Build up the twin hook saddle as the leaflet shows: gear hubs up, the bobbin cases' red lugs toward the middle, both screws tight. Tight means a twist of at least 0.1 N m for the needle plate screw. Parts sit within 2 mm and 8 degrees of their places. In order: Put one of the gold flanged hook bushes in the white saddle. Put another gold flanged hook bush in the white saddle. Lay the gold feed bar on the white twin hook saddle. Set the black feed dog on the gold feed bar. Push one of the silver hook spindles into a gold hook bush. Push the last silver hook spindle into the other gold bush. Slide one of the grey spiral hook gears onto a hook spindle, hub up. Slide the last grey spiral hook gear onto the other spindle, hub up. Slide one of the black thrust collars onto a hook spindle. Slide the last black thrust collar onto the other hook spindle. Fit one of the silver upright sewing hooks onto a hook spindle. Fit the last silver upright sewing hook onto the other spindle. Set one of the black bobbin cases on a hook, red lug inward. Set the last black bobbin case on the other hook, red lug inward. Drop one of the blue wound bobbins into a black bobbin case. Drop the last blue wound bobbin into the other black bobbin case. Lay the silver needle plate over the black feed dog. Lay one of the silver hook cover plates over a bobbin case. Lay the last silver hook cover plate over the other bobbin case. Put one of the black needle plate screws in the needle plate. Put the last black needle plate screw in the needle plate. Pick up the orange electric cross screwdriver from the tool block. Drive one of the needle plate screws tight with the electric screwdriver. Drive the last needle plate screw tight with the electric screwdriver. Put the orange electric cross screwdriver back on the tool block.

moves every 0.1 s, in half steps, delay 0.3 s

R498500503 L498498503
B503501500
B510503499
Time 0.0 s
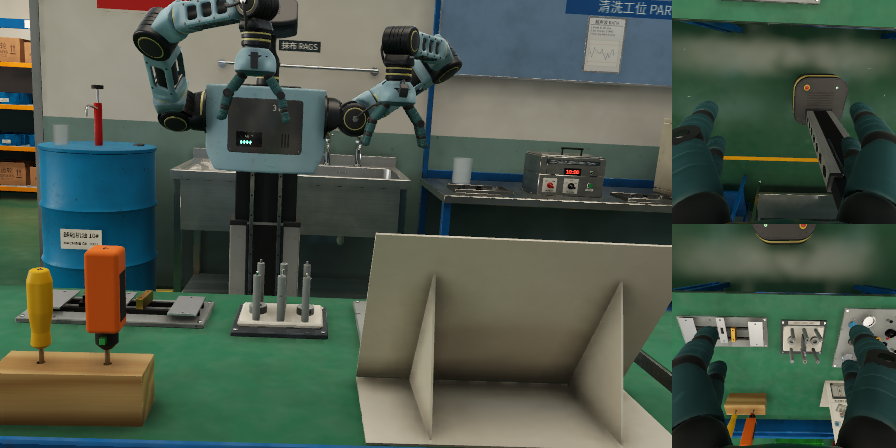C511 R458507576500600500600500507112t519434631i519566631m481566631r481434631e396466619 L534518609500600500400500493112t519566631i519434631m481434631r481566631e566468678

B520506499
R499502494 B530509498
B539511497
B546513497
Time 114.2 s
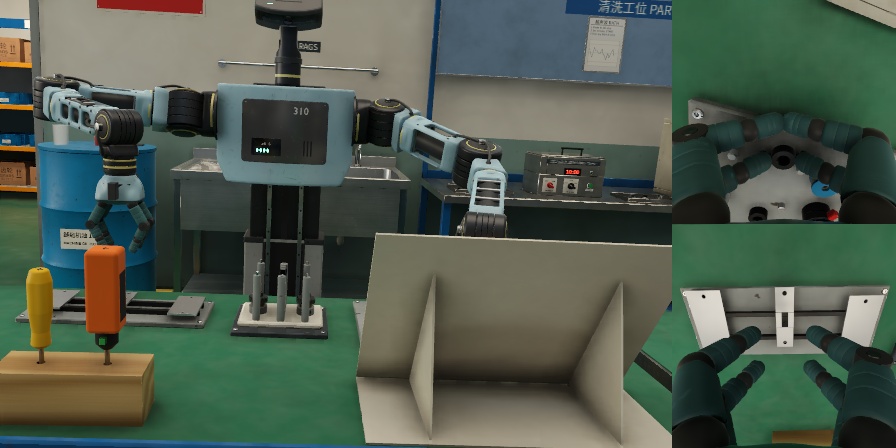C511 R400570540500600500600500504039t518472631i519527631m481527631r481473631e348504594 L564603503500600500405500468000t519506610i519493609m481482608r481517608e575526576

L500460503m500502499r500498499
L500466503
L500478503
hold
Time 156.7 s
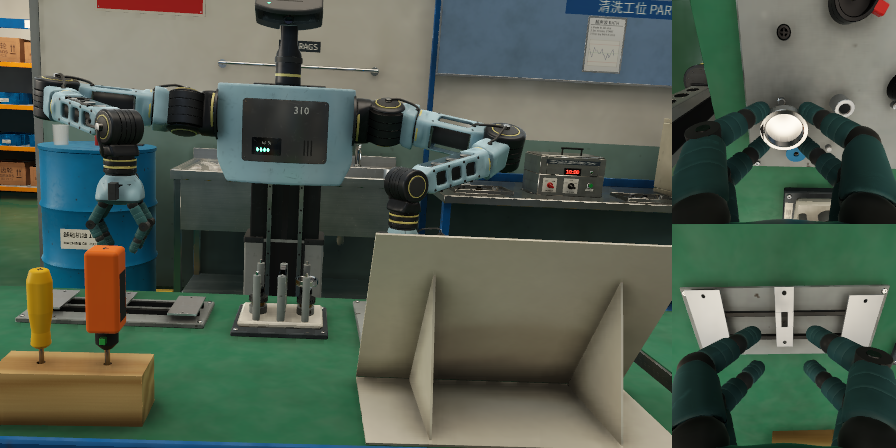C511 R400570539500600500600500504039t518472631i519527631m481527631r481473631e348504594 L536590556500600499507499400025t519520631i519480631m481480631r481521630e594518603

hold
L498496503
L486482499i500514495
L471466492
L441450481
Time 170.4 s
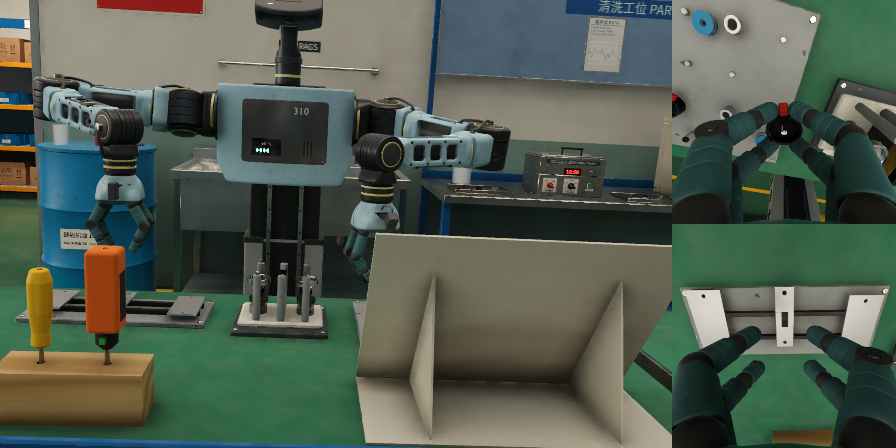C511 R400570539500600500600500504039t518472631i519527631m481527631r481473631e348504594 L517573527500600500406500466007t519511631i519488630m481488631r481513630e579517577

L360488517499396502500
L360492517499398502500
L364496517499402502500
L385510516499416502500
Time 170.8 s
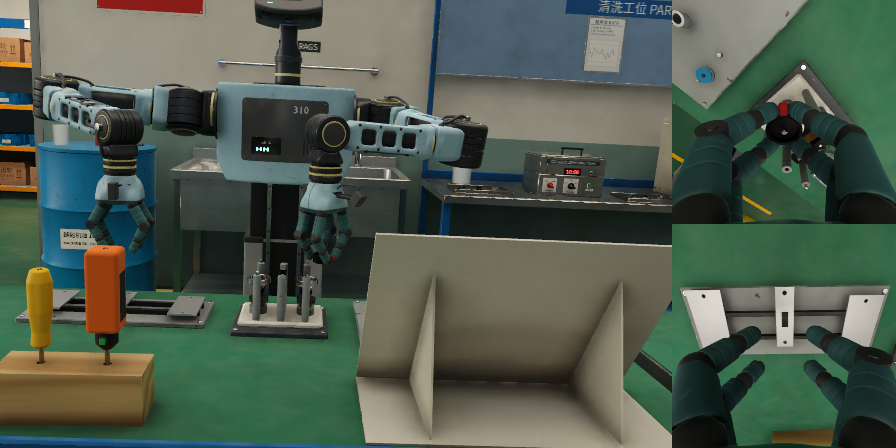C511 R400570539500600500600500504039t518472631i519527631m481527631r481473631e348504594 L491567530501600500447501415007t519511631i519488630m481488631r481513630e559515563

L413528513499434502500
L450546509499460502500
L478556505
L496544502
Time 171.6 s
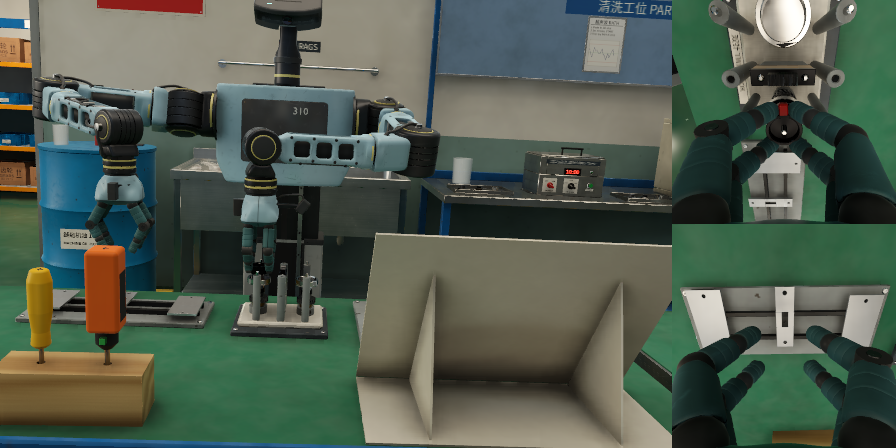C511 R400570539500600500600500504039t518472631i519527631m481527631r481473631e348504594 L468575532501600500502500400007t519511631i519488630m481488631r481513630e540520557

hold
hold
hold
hold
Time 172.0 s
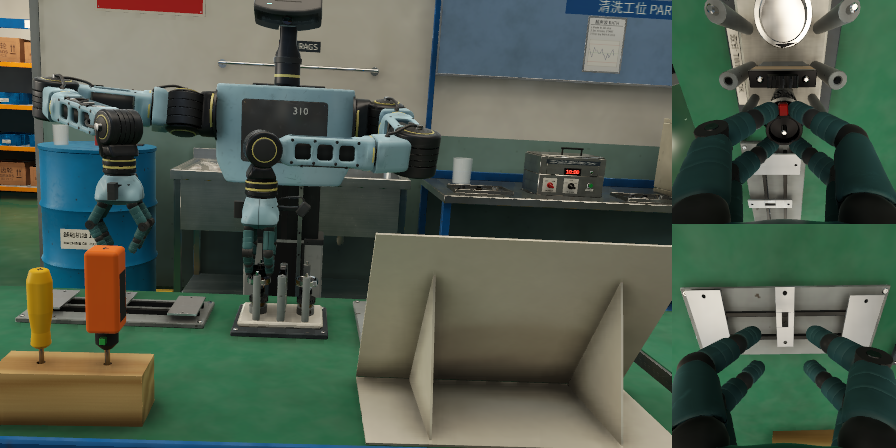C511 R400570539500600500600500504039t518472631i519527631m481527631r481473631e348504594 L468576532500600500502500400007t519511631i519488630m481488631r481513630e540520557

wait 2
L503502502500498500500
L502506504
L502510504
L500510503
hold
L502504501
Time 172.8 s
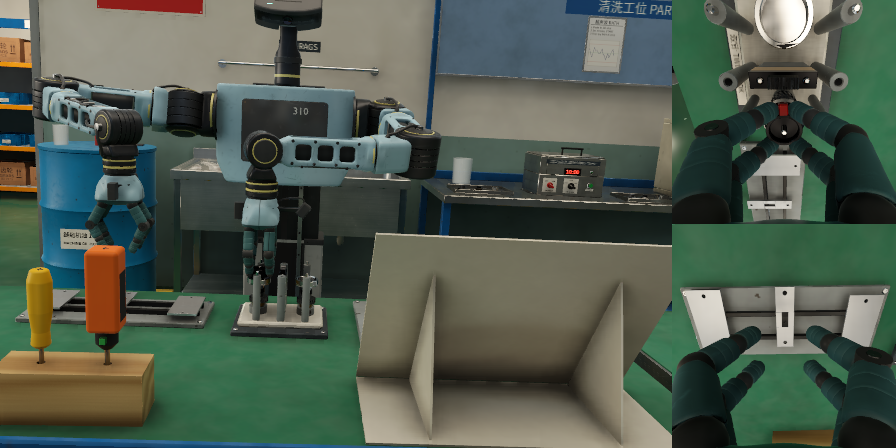C511 R400570539500600500600500504039t518472631i519527631m481527631r481473631e348504594 L468576532500600500503500400007t519511631i519488630m481488631r481513630e540521557

hold
hold
Lt499497499i501504498m501505498r501495498
Lt500501500i500501500m500500501r500499500
Lt500502500i500498500m500498500r500502500
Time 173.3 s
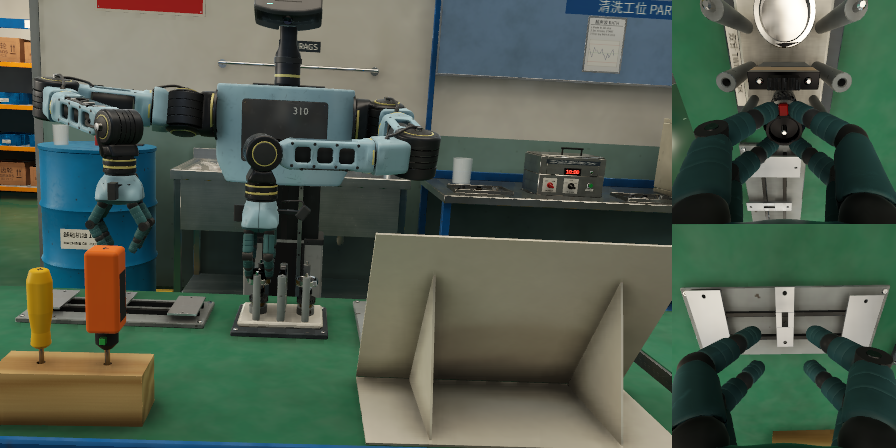C511 R400570540500600500600500504039t518472631i519527631m481527631r481473631e348504594 L468577532500600500503500400007t519511630i519488630m481488631r481513630e540521557

Lt500504500i500496500m500496500r500504500
Lt500507500i500493500m500493500r500506500
Lt499508500i500492500m500492500r500507500
Lt499508501i500495501m500492501
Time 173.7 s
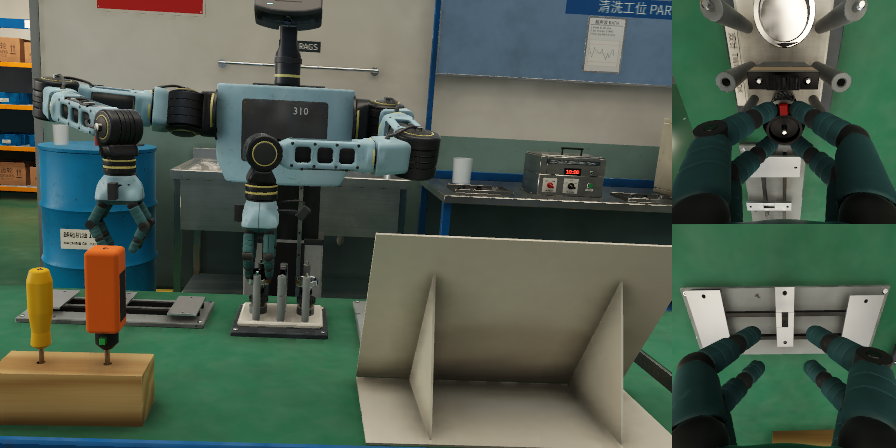C511 R400570539500600500600500504039t518472631i519527631m481527631r481473631e348504594 L468577532500600500503500400011t519513631i519486630m481486631r481515631e540521557

Lt499503500i500499500m500494500r500501500
Li500501500m500499500
Lt500499500i500501500m500501500
Lm500502500
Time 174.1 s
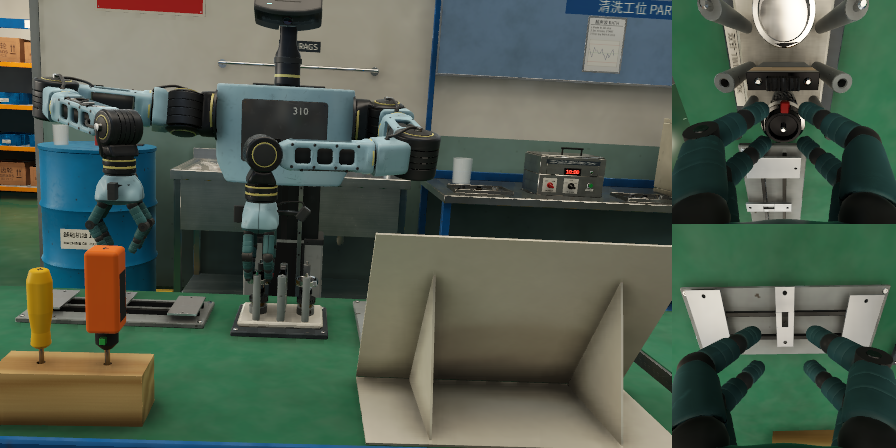C511 R400570539500600500600500504039t518472631i519527631m481527631r481473631e348504594 L468578532500600500503500400026t519521631i519479631m481478631r481521631e540521557

hold
Lm500501500
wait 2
L503474502t500502500i500498500m500498500r500502500
L512450504
L545442508500504500500
L587452513500510500500
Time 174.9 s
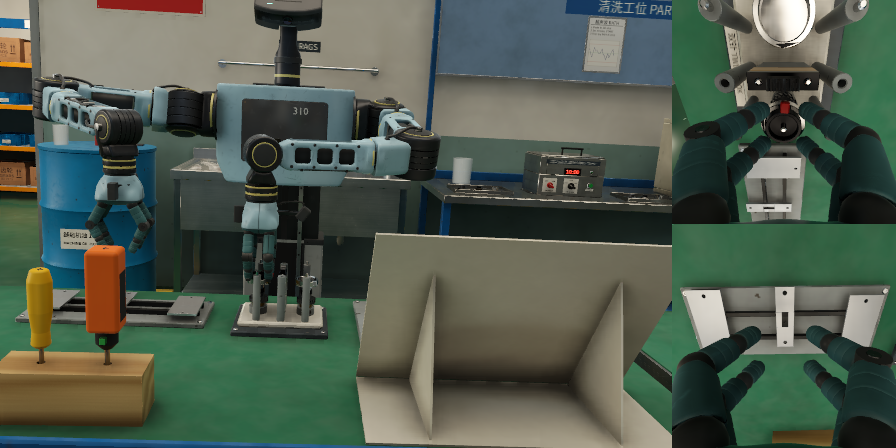C511 R400570539500600500600500504039t518472631i519527631m481527631r481473631e348504594 L468578532500600500503500400024t519520631i519480631m481480631r481520631e540521557

L627470516500514500500
L653486519500518500500
L665502523501520498500
L668516523503520500500
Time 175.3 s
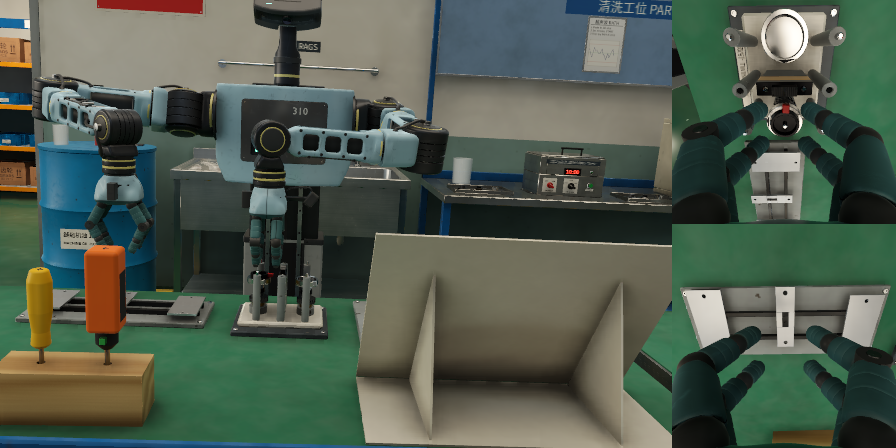C511 R400570539500600500600500504039t518472631i519527631m481527631r481473631e348504594 L473570533500600500501500400028t519522631i519478631m481478631r481522631e546518558

L667530524503520500500
L665540523501518498500
L665548523501518498500
L664550522501518498500
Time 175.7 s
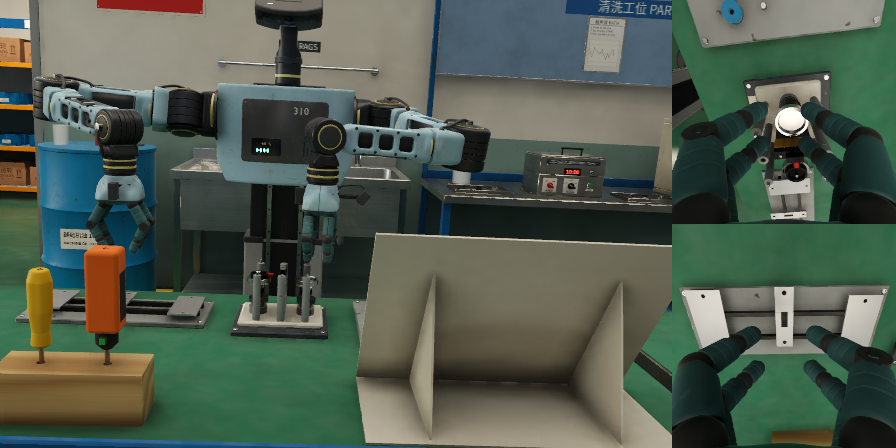C511 R400570539500600500600500504039t518472631i519527631m481527631r481473631e348504594 L502570536499600499490499401028t519522631i519478631m481478631r481522631e574518572

L662550524501520498500
L661550522500520497500
L655550523500518497500
L646548521500516497500
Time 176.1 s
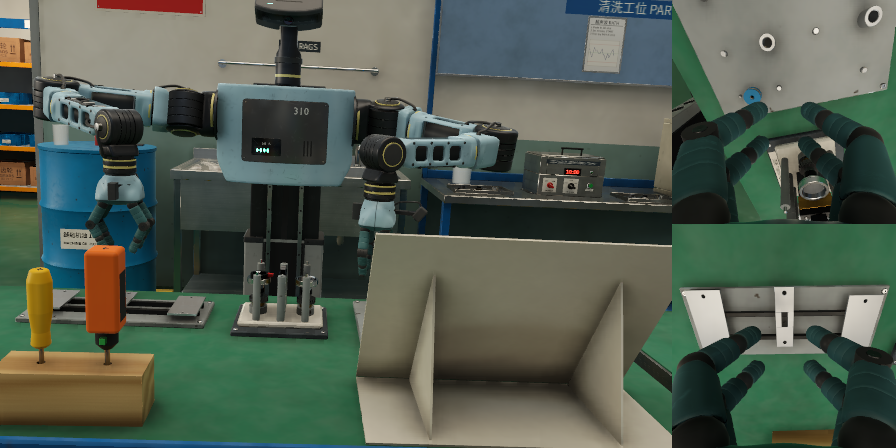C511 R400570539500600500600500504039t518472631i519527631m481527631r481473631e348504594 L525576539499600500481500402028t519522631i519478631m481478631r481522631e586518586

L620542519500514497500
L591534513500510497500
L554522509
hold
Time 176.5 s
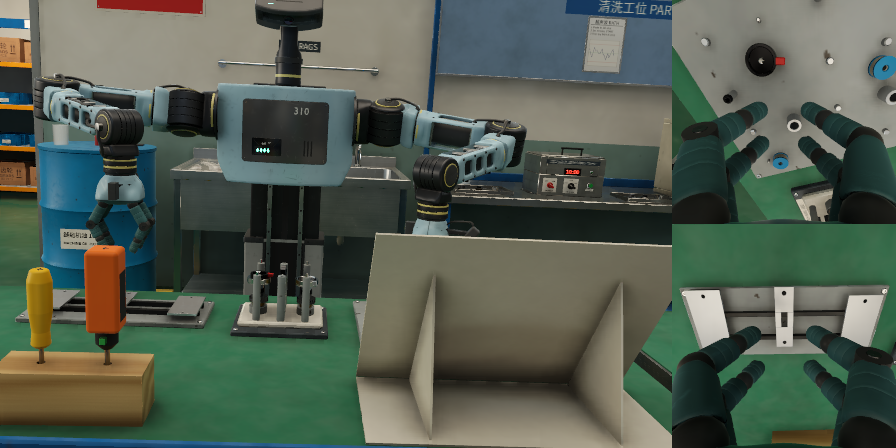C511 R400570539500600500600500504039t518472631i519527631m481527631r481473631e348504594 L551585543499600500470500405028t519522631i519478631m481478631r481522631e595516604

L508504503500502500500
hold
L499500502500500500500
hold
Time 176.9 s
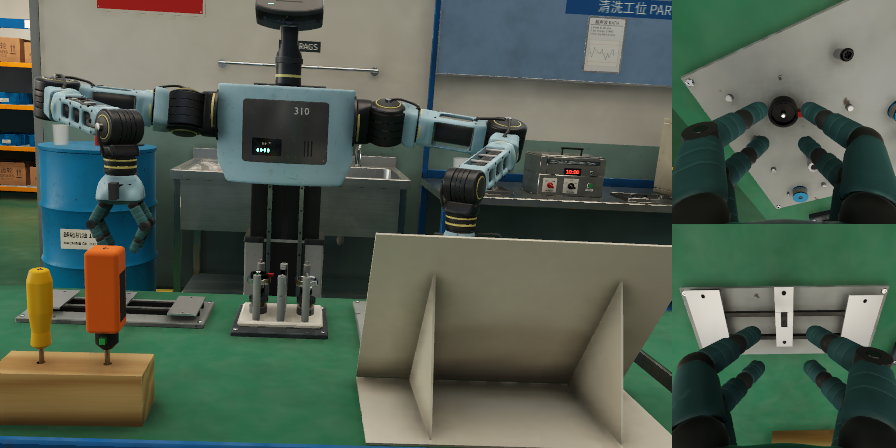C511 R401570539500600500600500504039t518472631i519527631m481527631r481473631e348504594 L563589544500600500466500406028t519522631i519478631m481478631r481522631e596515610

L499508502500498500500
L499524502500494500500
L498536503500492500500
L498536503
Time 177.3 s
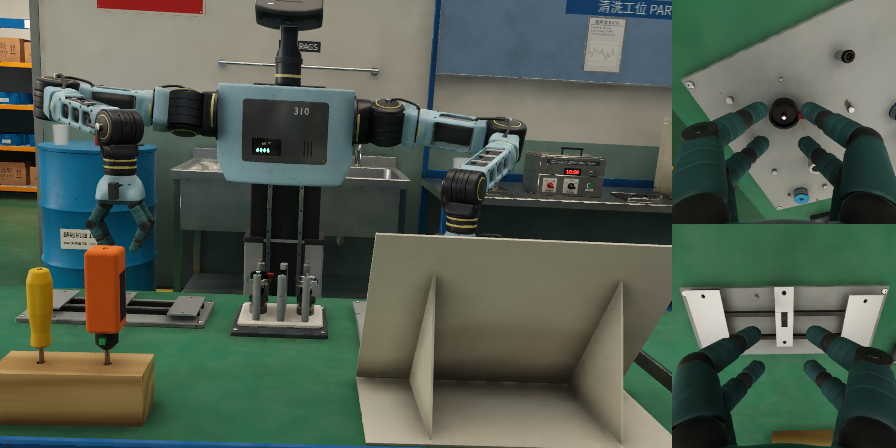C511 R401570539500600500600500504039t518472631i519527631m481527631r481473631e348504594 L563590544500600500466500406028t519522631i519478631m481478631r481522631e596515610

L500528503
L500516503
hold
hold
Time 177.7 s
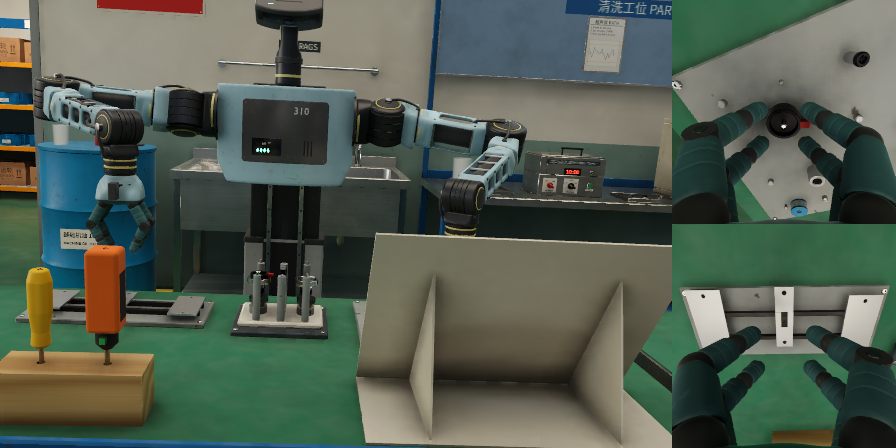C511 R401570539500600500600500504039t518472631i519527631m481527631r481473631e348504594 L563595544500600500469500405028t519522631i519478631m481478631r481522631e596516609

hold
hold
hold
L499498502
hold
L497498500
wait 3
